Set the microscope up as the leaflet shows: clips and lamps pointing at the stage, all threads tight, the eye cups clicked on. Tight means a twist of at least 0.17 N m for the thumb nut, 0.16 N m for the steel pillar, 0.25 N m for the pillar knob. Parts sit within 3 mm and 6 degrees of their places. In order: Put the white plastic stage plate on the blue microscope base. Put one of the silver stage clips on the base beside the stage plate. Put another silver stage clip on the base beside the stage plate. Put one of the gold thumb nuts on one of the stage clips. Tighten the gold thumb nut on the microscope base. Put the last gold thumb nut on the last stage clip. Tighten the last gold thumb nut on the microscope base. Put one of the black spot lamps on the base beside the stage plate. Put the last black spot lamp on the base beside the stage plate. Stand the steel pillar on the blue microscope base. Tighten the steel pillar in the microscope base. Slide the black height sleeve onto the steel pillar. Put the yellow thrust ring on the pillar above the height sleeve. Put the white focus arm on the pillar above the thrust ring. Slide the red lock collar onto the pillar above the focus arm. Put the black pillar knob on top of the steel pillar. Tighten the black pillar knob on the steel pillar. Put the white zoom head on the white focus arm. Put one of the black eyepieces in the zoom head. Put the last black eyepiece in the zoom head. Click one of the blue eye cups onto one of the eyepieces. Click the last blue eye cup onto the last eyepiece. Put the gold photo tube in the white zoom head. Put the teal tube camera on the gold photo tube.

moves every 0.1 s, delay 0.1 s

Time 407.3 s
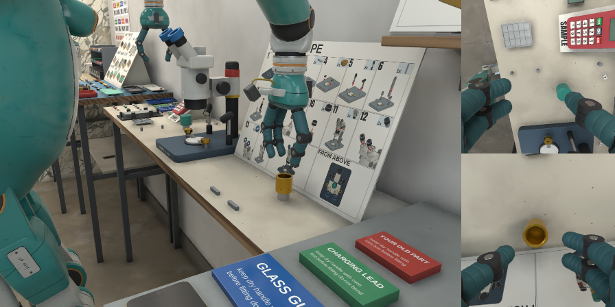C519 R526554413500600499459500591046t500468645i512531647m488531646e491461357 L440518557500600500594500534052t500535646i512466646m488467646e367454573

hold
hold
R498507499
R497515498499500500500
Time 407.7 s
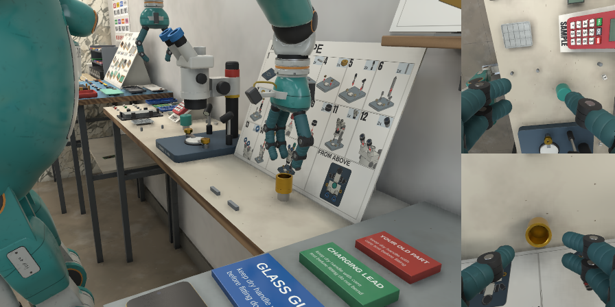C519 R527555413500600500460500592046t500468645i512531647m488531646e490461357 L440518557500600500594500534052t500535646i512466646m488467646e367454573

R498519498
R499519499
R499516500
R500510500
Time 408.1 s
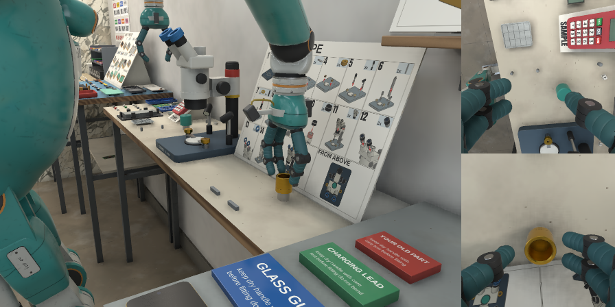C519 R526563412500600499460500592046t500468645i512531647m488531646e491465358 L440518557500600500594500534052t500535646i512466646m488467646e367454573

R500505500
hold
hold
Rt500503500i500495500m500496500
Rt500504500m500495500
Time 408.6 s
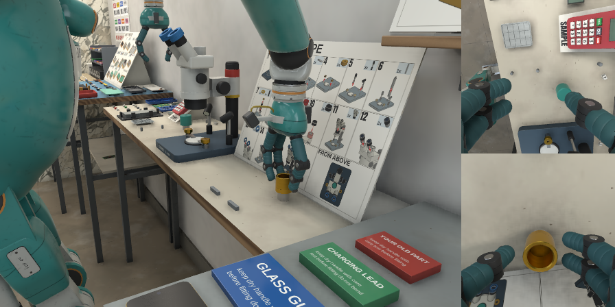C519 R526565412500600500460500592046t500468645i512531647m488531646e492467359 L440518557500600500594500534052t500535646i512466646m488467646e367454573

Ri500495500
Rt500504500i500494500m500495500
Rt500504500i500495500m500495500
Rt500504500i500495500m500495500
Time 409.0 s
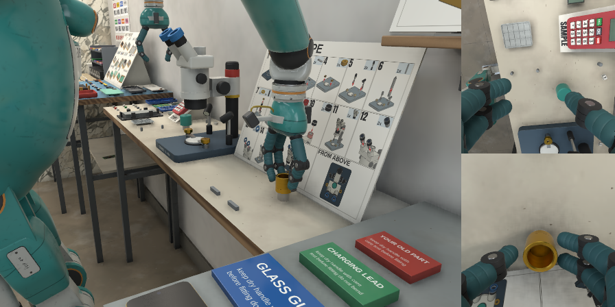C519 R526565412500600500460500592037t500472645i512526647m488526646e492467359 L440518557500600500594500534052t500535646i512466646m488467646e367454573

Rt500504500i500494499m500495500
Rt500504500i500495500m500495500
Rt500504500i500495500m500495500
Rt500499500i500501500m500499500
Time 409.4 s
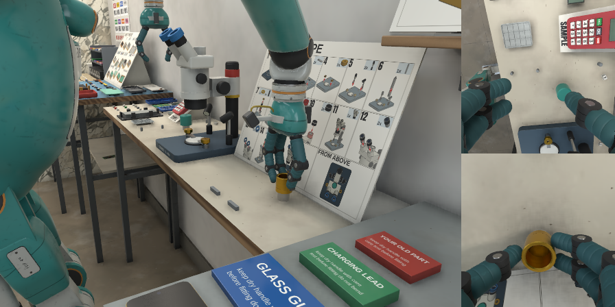C519 R526565412500600500460500592027t500477645i512520647m488521647e492467359 L440518557500600500594500534052t500535646i512466646m488467646e367454573

Rt500510497i500492497m500492497
Rt500521491i500483493m500484494
Rt500530485i500477490m500478490
Rm500478491
